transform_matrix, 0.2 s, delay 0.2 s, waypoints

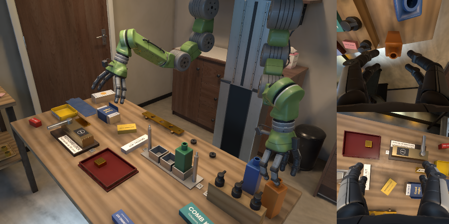R 618 -272 1061, 47 -7 -88, 13 -98 14, 126, tips 18 -74 147, 18 74 147, -18 74 147, -18 -74 147. L 475 447 987, 5 20 -98, -98 22 -1, 61, tips 18 39 147, 18 -38 146, -18 -38 146, -18 39 147. Base. Camera 1131 599 1496, -63 -62 -47, -71 71 3
right matrix: 0.875 0.133 0.465 0.618 0.184 -0.981 -0.066 -0.272 0.447 0.144 -0.883 1.061; gripper: 0.126; thumb: 0.018 -0.074 0.147; index: 0.018 0.074 0.147; middle: -0.018 0.074 0.147; ring: -0.018 -0.074 0.147
left matrix: -0.215 -0.975 0.051 0.475 -0.954 0.221 0.203 0.447 -0.209 -0.005 -0.978 0.987; gripper: 0.061; thumb: 0.018 0.039 0.147; index: 0.018 -0.038 0.146; middle: -0.018 -0.038 0.146; ring: -0.018 0.039 0.147
base: 0.000 0.000 0.000

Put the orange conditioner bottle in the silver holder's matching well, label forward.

right matrix: 0.875 0.133 0.465 0.618 0.184 -0.981 -0.066 -0.272 0.448 0.143 -0.883 1.060
left matrix: -0.215 -0.975 0.050 0.475 -0.954 0.221 0.202 0.447 -0.208 -0.004 -0.978 0.937
